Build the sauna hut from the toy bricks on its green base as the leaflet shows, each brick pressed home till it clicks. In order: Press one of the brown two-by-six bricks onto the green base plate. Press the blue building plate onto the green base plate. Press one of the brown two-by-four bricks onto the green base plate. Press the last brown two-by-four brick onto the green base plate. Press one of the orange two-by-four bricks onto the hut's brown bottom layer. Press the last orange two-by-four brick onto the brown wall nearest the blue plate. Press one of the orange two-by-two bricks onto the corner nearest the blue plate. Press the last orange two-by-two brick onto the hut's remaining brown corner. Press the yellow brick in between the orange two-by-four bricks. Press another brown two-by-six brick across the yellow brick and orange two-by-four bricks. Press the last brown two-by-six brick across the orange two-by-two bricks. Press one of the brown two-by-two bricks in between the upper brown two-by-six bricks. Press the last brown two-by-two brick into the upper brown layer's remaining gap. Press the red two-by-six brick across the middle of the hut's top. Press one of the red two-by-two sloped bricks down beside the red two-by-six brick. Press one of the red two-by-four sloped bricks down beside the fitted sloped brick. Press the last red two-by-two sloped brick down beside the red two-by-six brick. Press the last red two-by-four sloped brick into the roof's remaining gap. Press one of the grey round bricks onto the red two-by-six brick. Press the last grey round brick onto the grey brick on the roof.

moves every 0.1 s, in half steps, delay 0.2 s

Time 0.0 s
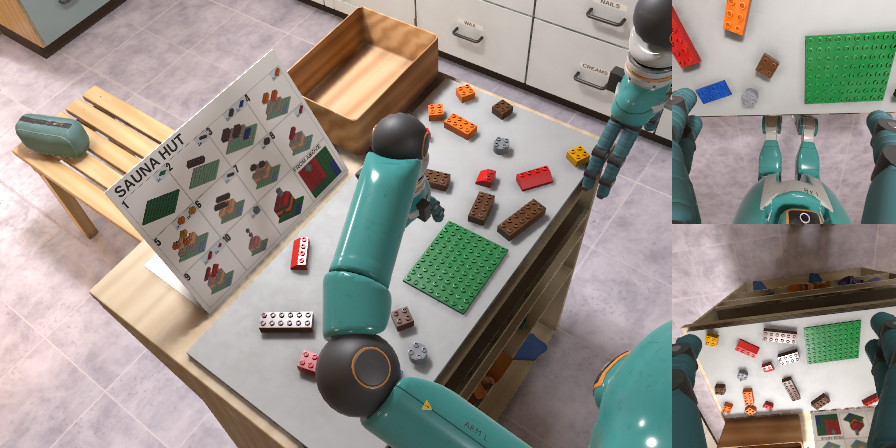C553 R577689414500600500431500427126t500425646i512574647m488574647e646658429 L500716401500600500569500573126t500575645i512426647m488426647e482673330

hold
B502498501
B507492503
B515484507
B521477510
B525472511
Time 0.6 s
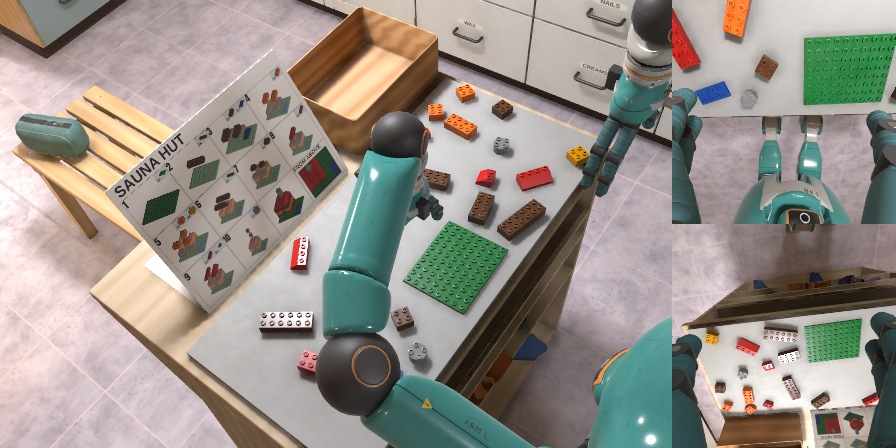C553 R576689417500600501432501427126t500425646i512574647m488574647e645658434 L499716404500600501568499573126t500575645i512426647m488426647e482673333

B527470512
B527470512
B525473511
B521478509
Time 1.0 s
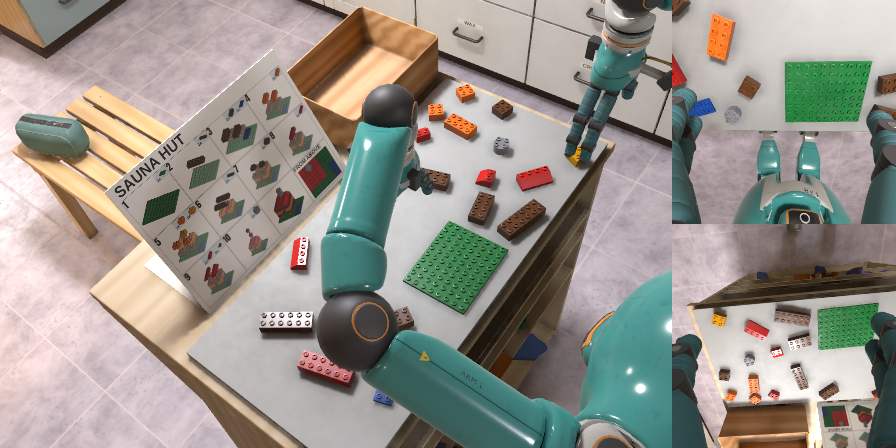C553 R573689435500600501435501424126t500425646i512574647m488574647e641658453 L497716418500600500565500576126t500575645i512426647m488426647e483673346

B515484507
B507492504
hold
hold
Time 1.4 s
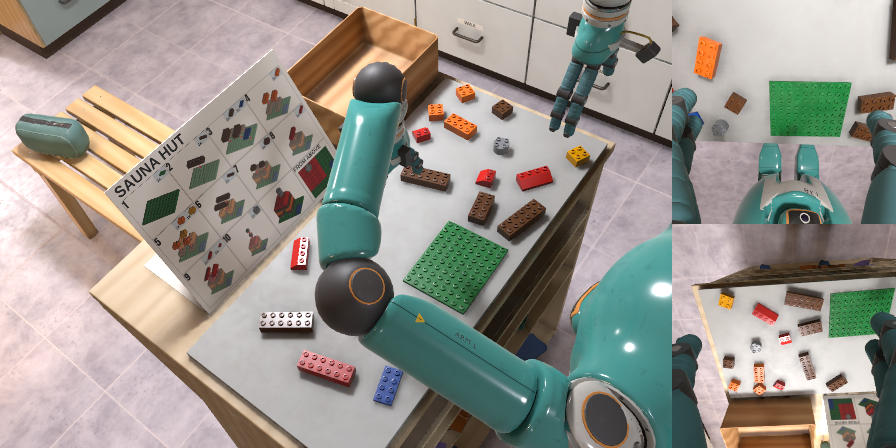C553 R571689445500600500436500423126t500425646i512574647m488574647e638658464 L494717427500600500564500577126t500575645i512426647m488426647e482673354

hold
hold
hold
hold
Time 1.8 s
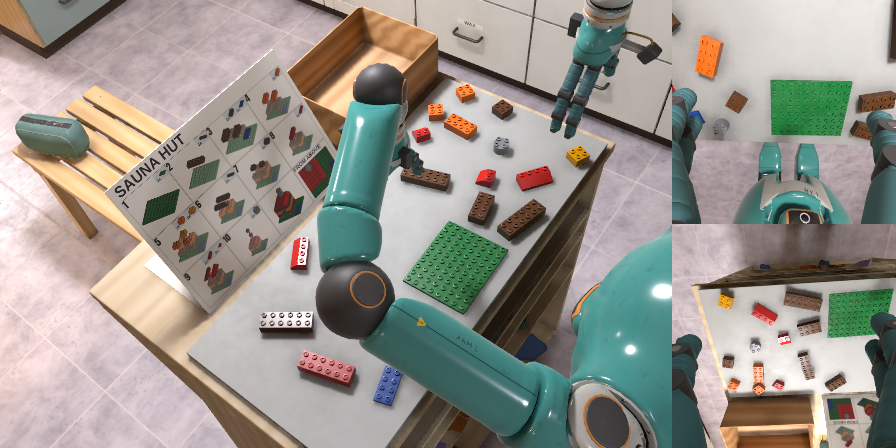C553 R571689444500600501436500423126t500425646i512574647m488574647e638658464 L495716426500600500564500577126t500575645i512426647m488426647e482673353

hold
hold
hold
R499502499499498501500
R498502496494494503500
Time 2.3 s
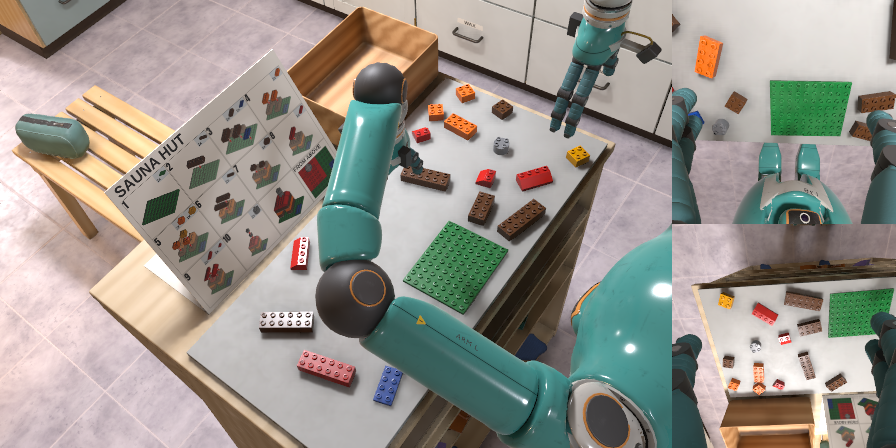C553 R571689444500600501436500423126t500425646i512574647m488574647e638658464 L495716426500600500564500577126t500575645i512426647m488426647e482673354

R498502496492492506500e510504501
R497502497490490507500
R496502493489488509500e514504502
R494502492486486512500e518504501
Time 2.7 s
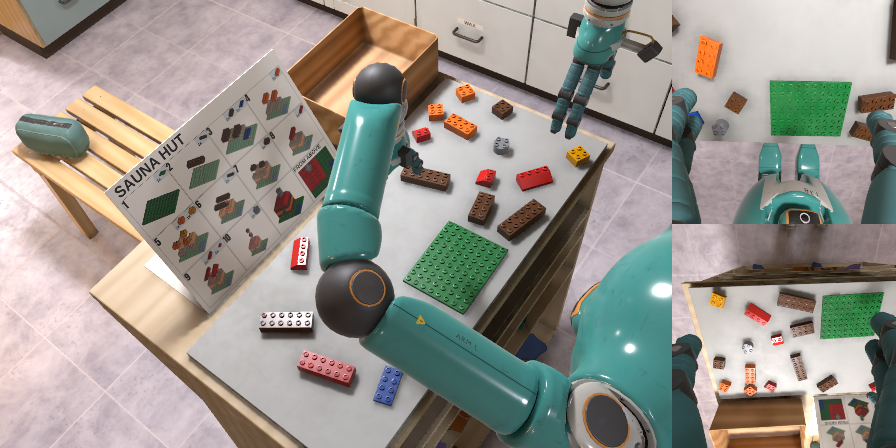C553 R570689443496600495441494419126t500425646i512574647m488574647e640659465 L495717426500600500564500577126t500575645i512426647m488426647e482673354

R494500492485482513500e521508504
R493500490482480516500e521512506
R490498488481480520500e523514508
R487496488479478525500e526518508
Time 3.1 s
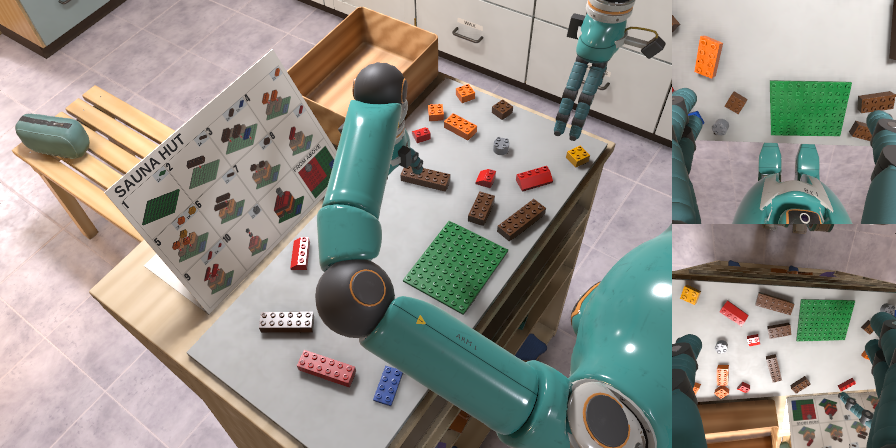C553 R569689441488598482454479414126t500425646i512574647m488574647e645661465 L495716426500600500564500577126t500575645i512426647m488426647e482673354

R487494488478476529500e527520509
R486490489478476532500e527522512
R481484488477476536500e526522513
R480480489477476539500e526526513
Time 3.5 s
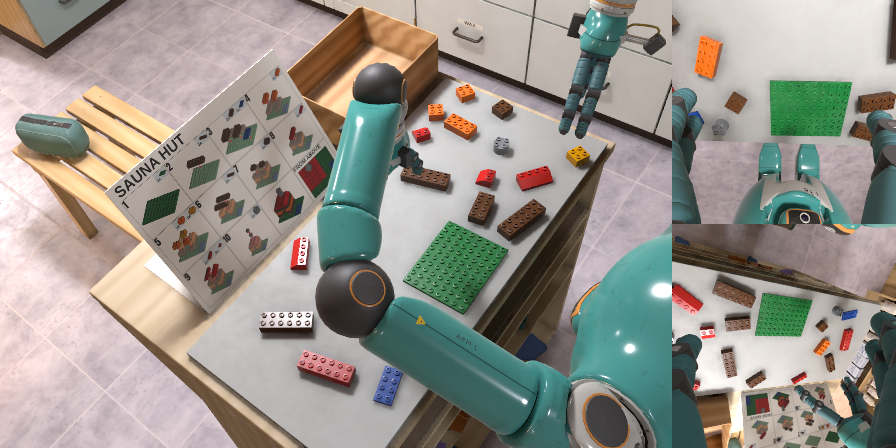C553 R565688438472589464476457413126t500425646i512574647m488574647e650665468 L495716426500600500564500577126t500575645i512426647m488426647e482673354

R477474492477478544500e526530513
R476470496477480547500e525534518
R476466499477482553500e523536519
R473462505477486556500e522540521
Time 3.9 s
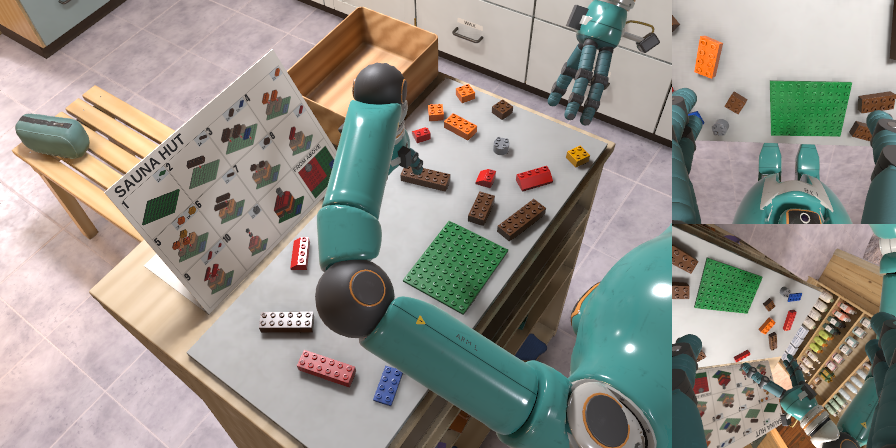C553 R560682436454568443508440421126t500425646i512574647m488574647e656671471 L495716426500600500564500577126t500575645i512426647m488426647e482673354

R471458511479490557500e515542522
R469456518480494559500e512544525
R467456526482500560500e508546527
R466458533482506557500e504546525
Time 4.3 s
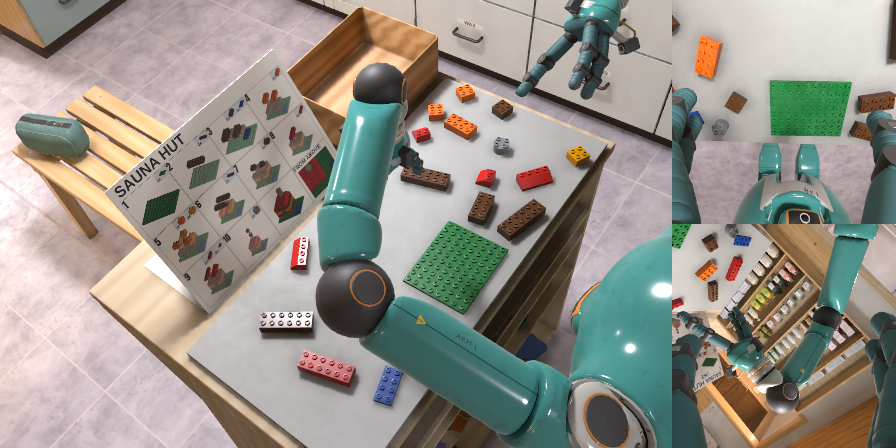C553 R553671438437534430542439432126t500425646i512574647m488574647e660680475 L495716426500600500564500577126t500575645i512426647m488426647e482673353

R461464541484512554500e498552528
R459472546486518550500e490550531
R455482551486524544500e487548529
R449494551488528539500e481546529
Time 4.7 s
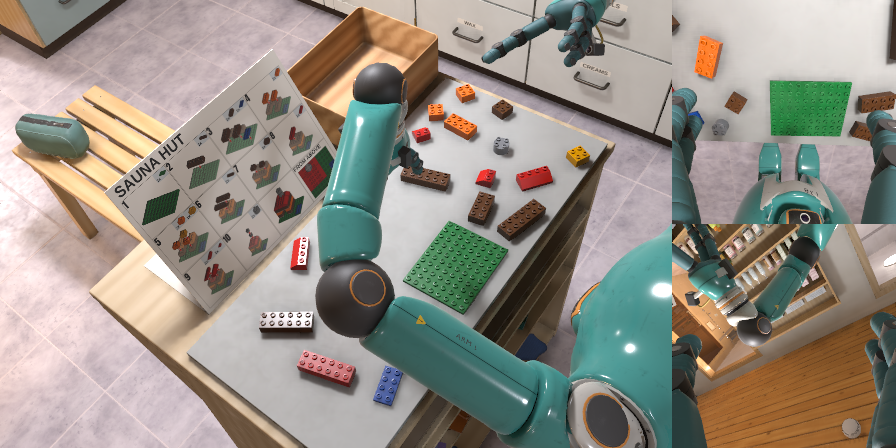C553 R545663447425497435559453435126t500425646i512574647m488574647e659690481 L495716426500600500564500577126t500575645i512426647m488426647e482673354

R442510550492530529500e472544529
R433528547496532518500e464542529
R429544537500532511500e458534527
R427564525504532501500e455532524
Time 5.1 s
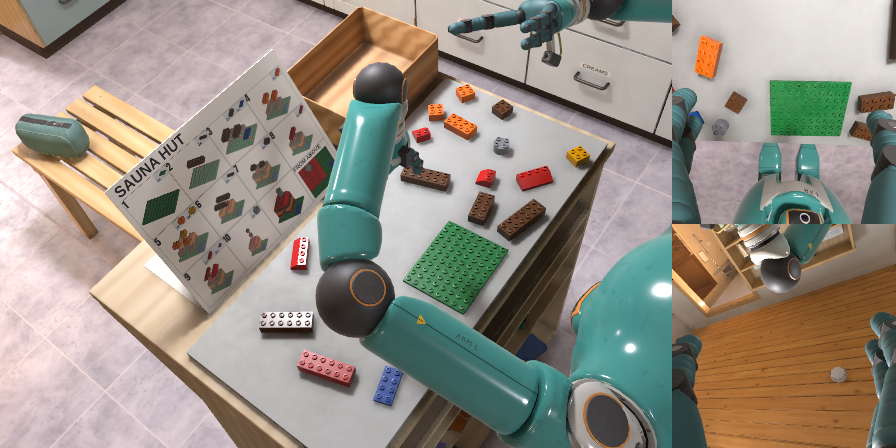C553 R532664459415475453553462424126t500425646i512574647m488574647e653700488 L495716426500600500564500577126t500575645i512426647m488426647e482673354

R425582509511528488500e454528522
R419600501514526477500
R418612508505526463500e437518520
R426614535483528451500
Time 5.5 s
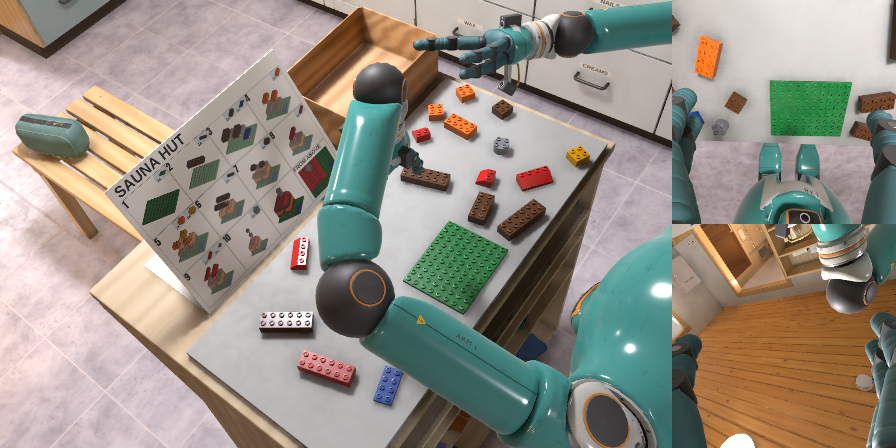C553 R515682463406483471533464413126t500425646i512574647m488574647e642706493 L495717426500600500564500577126t500575645i512426647m488426647e482673354

R437614561460534440500
R455600579443540441500
R471596583432544441500
R488596574429548444500
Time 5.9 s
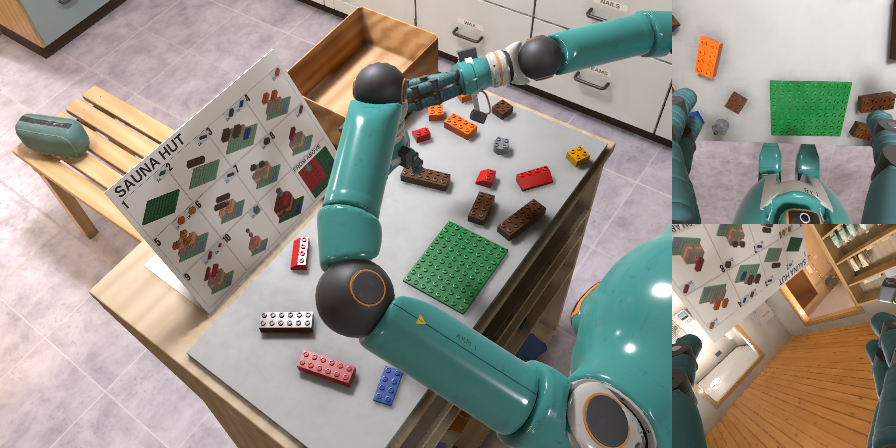C553 R501707476402518495492435424126t500425646i512574647m488574647e629709496 L495716426500600500564500577126t500575645i512426647m488426647e482673354

R503594558431550445500
R515592542432548444500
R526588525439546442500
R534578508450540442500
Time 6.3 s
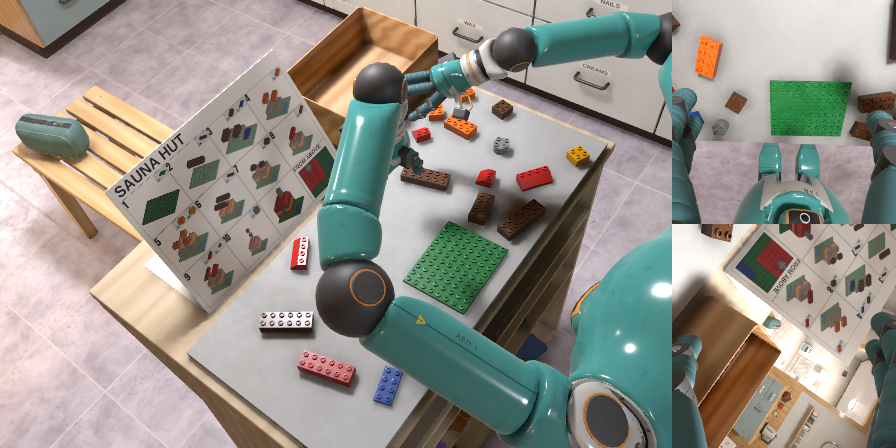C553 R502729490419558507442422479126t500425646i512574647m488574647e620711496 L495716426500600500564500577126t500575645i512426647m488426647e482673354

R538568492466524440500
R538552481487496441500e446480493
R528532479504468452500e449466490
R517512483515452467500e460466490
